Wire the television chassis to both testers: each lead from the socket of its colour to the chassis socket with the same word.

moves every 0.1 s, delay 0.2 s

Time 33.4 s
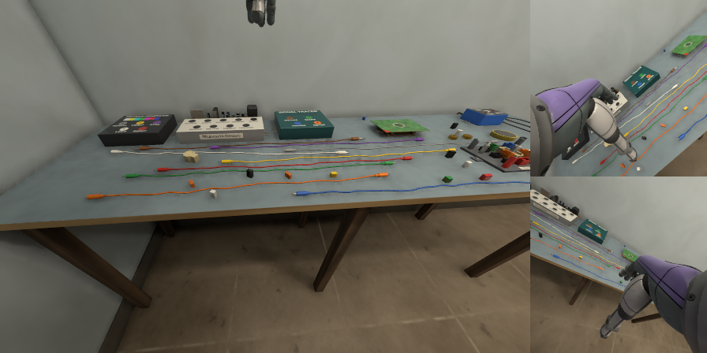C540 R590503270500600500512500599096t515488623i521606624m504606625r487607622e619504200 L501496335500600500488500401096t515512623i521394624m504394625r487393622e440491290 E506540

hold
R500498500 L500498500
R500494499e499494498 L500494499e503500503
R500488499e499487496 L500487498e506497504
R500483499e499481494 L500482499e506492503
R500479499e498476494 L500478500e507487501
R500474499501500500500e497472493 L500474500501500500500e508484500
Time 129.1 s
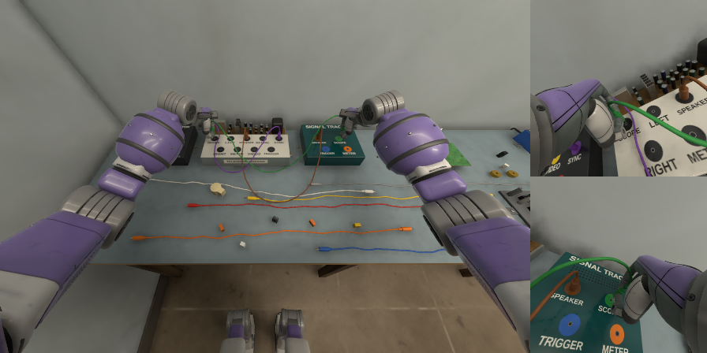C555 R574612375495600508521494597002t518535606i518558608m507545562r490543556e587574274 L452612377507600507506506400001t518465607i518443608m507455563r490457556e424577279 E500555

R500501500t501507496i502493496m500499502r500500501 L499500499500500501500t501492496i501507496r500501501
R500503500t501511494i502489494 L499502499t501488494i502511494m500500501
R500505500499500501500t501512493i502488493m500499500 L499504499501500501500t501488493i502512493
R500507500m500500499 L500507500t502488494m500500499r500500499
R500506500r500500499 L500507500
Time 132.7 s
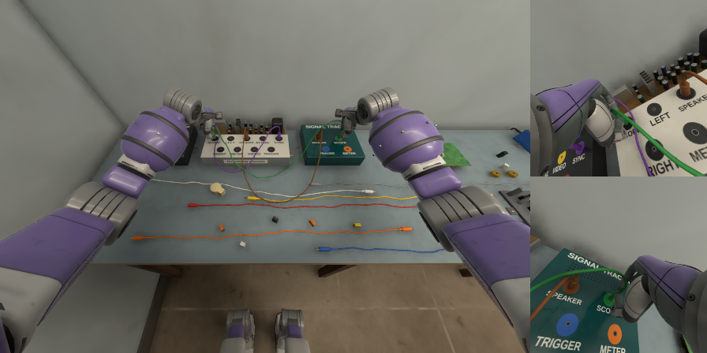C555 R574612375501600505522495597001t518535606i519560607m507543574r490540566e585573276 L452613377499600505506505400002t518465606i518441608m506456574r490460566e426576281 E500555

R500501500t500502500i501495500 L500501500i501505500
R500502500t500503500 L500502500i501505499
R500505500t500501499i500498499 L500504499t500495498i500504497m500500499r500500499
R499508499499499500500t501511493i502489493m500500498r500500498 L500507498t500494498m500500498r500500498
R499511498t503519488i504482487m500500497r500500497 L500509497t501493498i501504497m500500497r500500497
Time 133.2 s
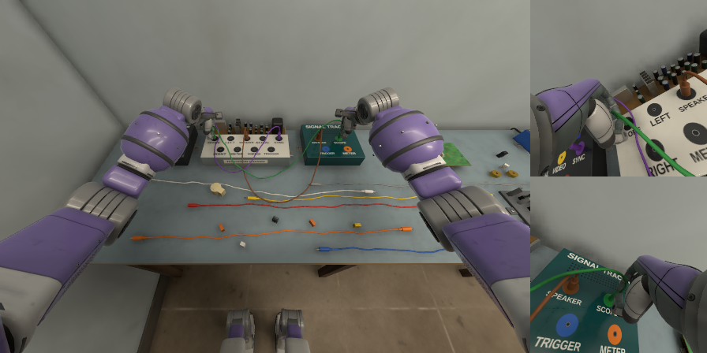C555 R574612375501600506522494597000t518536606i519555608m507543574r490540566e585573276 L452613377499600505506505400003t518469606i519446608m506456574r490460566e426576281 E500555

R500513498t504523485i505479485m500500497 L500511498i501506497m500500497
R500514498m500500497r500500497 L499513499i502508497r500499498
R500516498m500500497r500500497 L500515498t500495498i501509497m500500498r500499498
R500515498m500500497 L500515498i501510496
R500514497m500500497r500500497 L500513498t500494497
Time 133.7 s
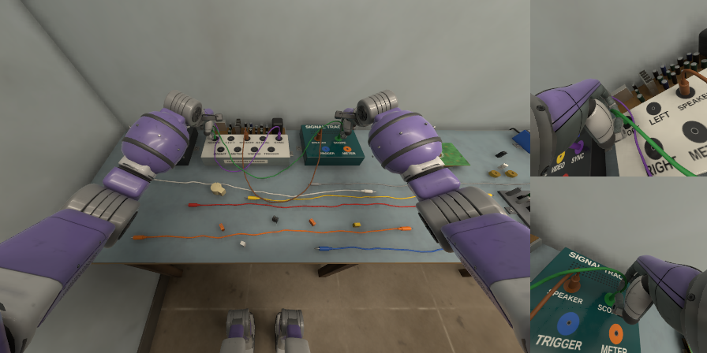C555 R574614375501600506521494598000t517537605i519555607m507543570r490540562e585574276 L452614377500600506506506400001t518466606i519444607m506456571r490459563e426577281 E500555

hold
Rm500500497r500501497 Lt501493497i502511495m500500499r500500499
Lt501492496
Rm500500497r500501498
Lt501490495i502513494m500500499r500500499
R500510498m500501498r500501499 L500508499
R500505499 L500504500
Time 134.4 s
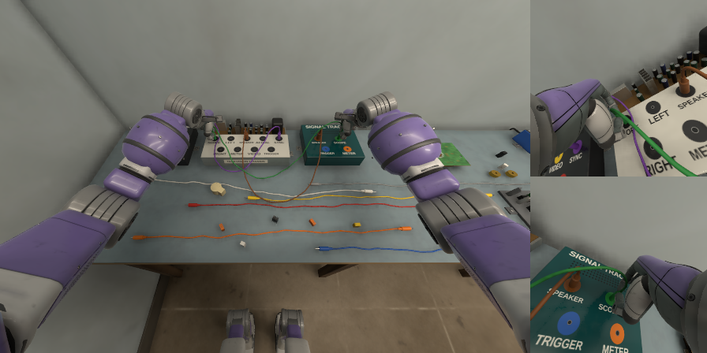C555 R574614375501600506521494598000t517537605i519555607m507543564r490541557e585574276 L452615377500600507506507400001t518465605i519443607m506456569r490459561e426577280 E500555

R500501500 L501501500t500489494i500514492m500500499
R500499500m500501500r499501499 L501499500499500500500
R500499500500500500500 Lt501487493i500515491m500500499r500499499
R500499500t504523484i505478484 L500499500
Rt503519488i504481487m500500499 Lt502485491i503516490m500500499
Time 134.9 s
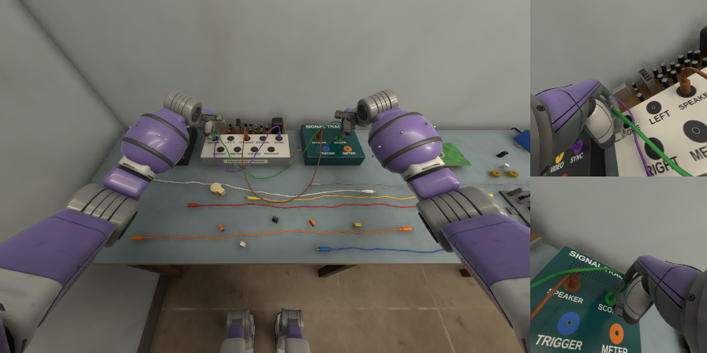C555 R574613375501600505521495598000t517537606i519555608m507545563r490543556e585574275 L452614376500600505507505400000t517465606i519444608m506456567r490459560e426577280 E500555

Rt504520486i505480485
Rt504521486i505479484 Lt502486492i503515491r500500499
R498501500t503517489i504484488m500500502r501500501 Lt501494497i501506497
R500500500t502505497i501496495m500498507r501499505 L500501500t500501500i499500500m500500501r500500501
Rt501495500i499507498m499499507r501497509 Li500498500r500500501
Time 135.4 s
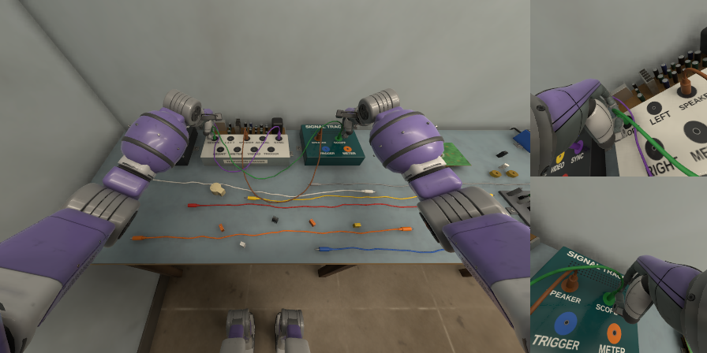C555 R575613375501600505522495598000t517538606i519554609m507545562r489543556e585574275 L452614377500600505507505400000t518466607i519445608m506456566r490458559e426577280 E500555

Rt501492501i499509499m499499506r500498508 L500501500t500502500i499497500
Rt501491502i499510501r500499506 Lt500503500i500496500
R501500500t500495501i499505501m500500502 L499500500t500504500i499493500m500500502r500501503
R509494498m500500502e509495499 L491493499t500502500m500500505r500501504
R519484496i500499500m500500502 L480483498m500500506r500501505
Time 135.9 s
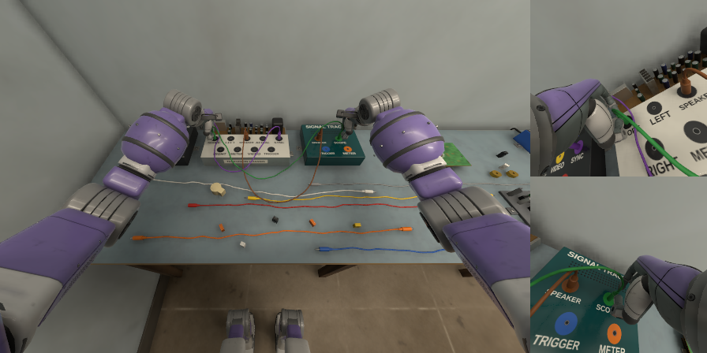C555 R575613375501600505521495598009t518530607i518564608m506543570r490540566e586574275 L452614377500600505506505400006t518469607i518441608m506456567r490458560e426577280 E500555

R521468494500500499500m500500502 L476467497500500501500t500499500
R517456492499500497500m500500502 L479454495500500503500r500501502
R510458484498499492500m500500502 L478456488499501509500m500500501
R507470475497499486500 L473470480499502516500i500501499m500500501r500500501
R505482469496498481500 L469483476499503520500r500500501e474491489
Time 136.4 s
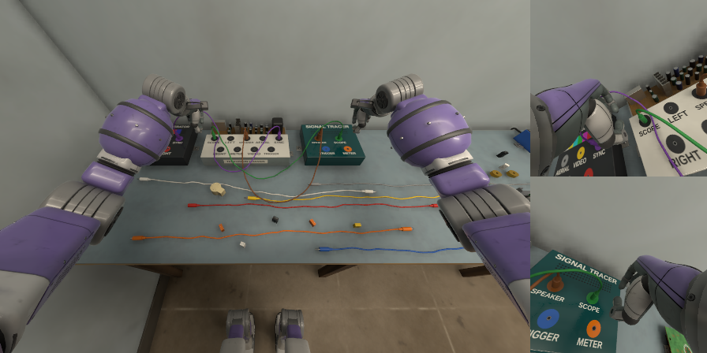C555 R583597371506600504521495598008t518530607i518563608m506543573r490540566e594568274 L441597374494600505506505400008t518469607i518436608m506456573r490460565e418571280 E500555

R503491468496498480500 L470491475498503520500
R502498467495498480500 L469496474498503520500
R502502467495498481500 L469501473498503520500
R503507466495498481500 L466507472499503520500
R504513463495498481500 L464513470499502520500
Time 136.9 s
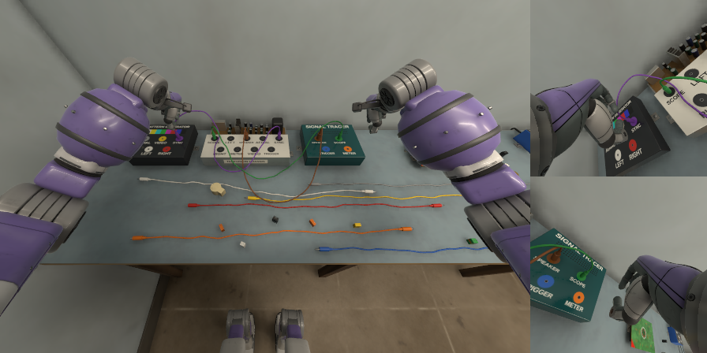C555 R585591356535594499516495599008t518530607i518563608m506543574r490540566e600567268 L426592363464593505499505400007t518469607i518437608m506456574r490460566e405568273 E500555

R504521461496498481500 L463522470499502519500
R505528459496498481500e511505479 L462529470498502519500
R505536457496498481500e509507478 L462534469498502518500
R505539459496499483500e506509479 L464536470499502516500
R503543466497499486500e500512482 L470540475499502513500
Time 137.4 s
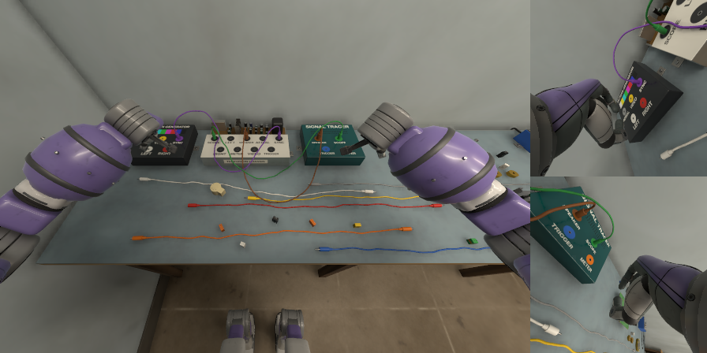C555 R588600336565576495511497599008t518530607i518563608m506543574r490540566e606569257 L405601347434575506494502400007t518469607i518437608m506456574r490460566e393568257 E500555

R503546474497499489500 L475545480499502511500
R502541485498499494500 L485541488500501507500
R501534493 L494535494
R500521498500500499500 L499521499
L500509500
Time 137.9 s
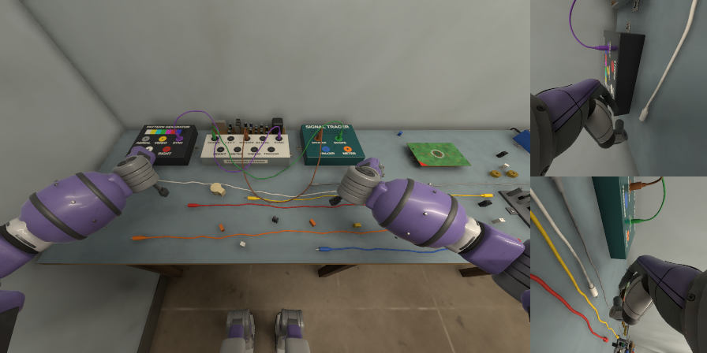C555 R591621322578562493509500600008t518530607i518563608m506543574r490540566e604576250 L392621338421561507491500400007t518469607i518437608m506456574r490460566e391571248 E500555

hold
R500500500
R500501500 L500500500
R500507501 L501506500500499500500
R500514501 L501513499500497500500e505505504
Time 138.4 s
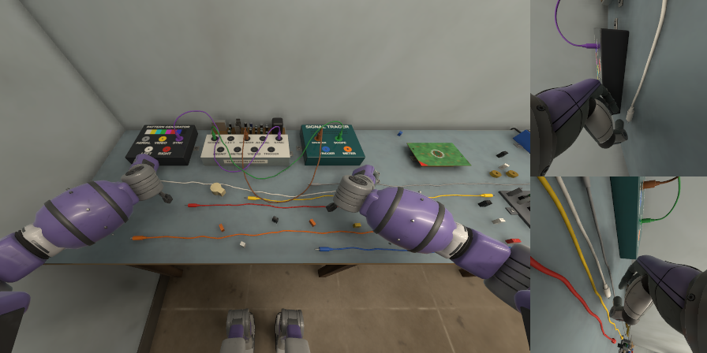C555 R590625322579561493509500600008t518530607i518563608m506543574r490540566e603577250 L392625337421561507491500400007t518469607i518437608m506456574r490460566e392572248 E500555

R499517501 L501517498
R500514500 L500514499
R500509500 L500510499
Rt500501500
L501502500
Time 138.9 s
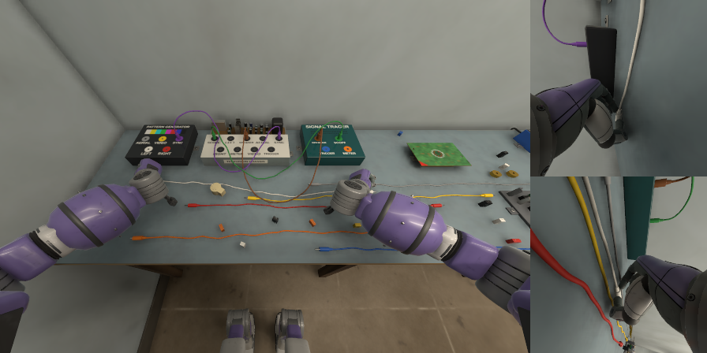C555 R590631322579561493509500600008t516530606i518563608m506543574r490540566e602579250 L393631337421561505494500400007t517469606i518437608m506456574r490460566e394574249 E500555

Rt502500500
Rt502501500i500498500 Lt501499500i500501500
Rt502505500i500495500 Lt501496500i501505500
hold
Ri501495500
Ri501495500 L500502500t500498500i500505500
